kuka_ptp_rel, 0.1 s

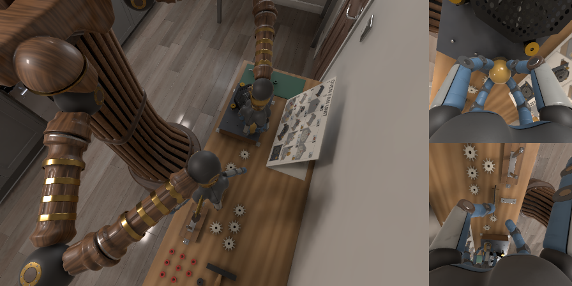R joints 80 85 -85 131 89 -97 -81, 494 -381 1136, 0 0 -100, -67 75 0, 40, tips 0 -30 179, 144 0 159, 0 30 179, -146 0 157. L joints 23 92 -110 104 -93 70 149, 612 0 983, 0 0 -100, 38 93 0, 44, tips 0 31 179, 33 0 178, 0 -33 178, -31 0 178. Torso joints 432. Base. Camera 564 -538 1938, -10 39 -91, 98 22 -2

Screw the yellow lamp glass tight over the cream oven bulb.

R: GRIP(40.2)
L: PTP_REL {A1 -0.04, A2 -0.10, A3 -0.10, A4 -0.10, A5 -0.08, A6 -0.07, A7 -0.03}
L: GRIP(29.0)
